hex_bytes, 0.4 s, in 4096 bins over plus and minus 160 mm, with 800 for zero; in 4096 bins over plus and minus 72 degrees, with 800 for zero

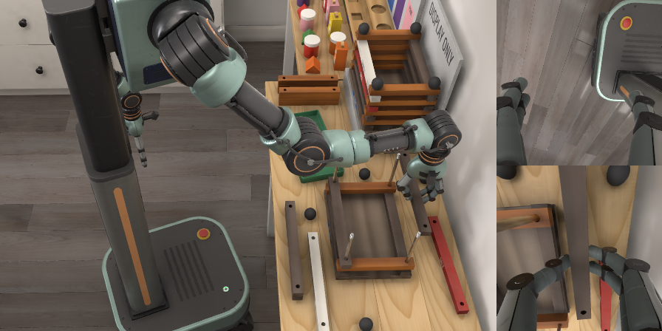R 427 1167 873, 0 100 0, 100 0 2, 18, tips 0 -17 144, 12 17 146, -12 18 146. L -352 1447 1280, 0 100 0, 36 0 -93, 126, tips 0 75 145, 12 -74 147, -12 -74 147. Base. Camera 2044, 1 77 64, 100 -1 0

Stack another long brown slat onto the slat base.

80676C5BA800800800FAA800800800800800800800800800800800800800800800000800800800800800800800800800800800800
